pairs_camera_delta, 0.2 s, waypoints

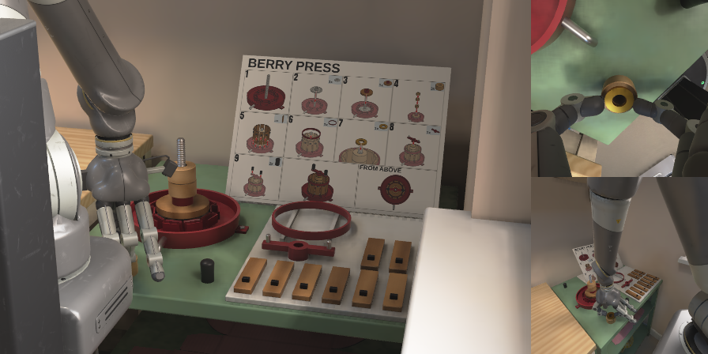R -240 127 1470, 0 95 32, 37 30 -88, 35, tips 0 -31 158, 30 124 158, 0 27 160, -30 124 158. Base. Camera 683, 1 -93 -36

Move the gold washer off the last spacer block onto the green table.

position x=+0 y=+1 z=+0 rotation rx=+0.1 ry=+0.0 rz=+0.0 grip=-8 thumb thumb_x=+0 thumb_y=+4 thumb_z=+0 index index_x=+0 index_y=+2 index_z=-1 middle middle_x=+0 middle_y=-5 middle_z=+0 ring ring_x=+0 ring_y=+1 ring_z=-1 | base forward=+0 left=+0 turn_left=+0.0
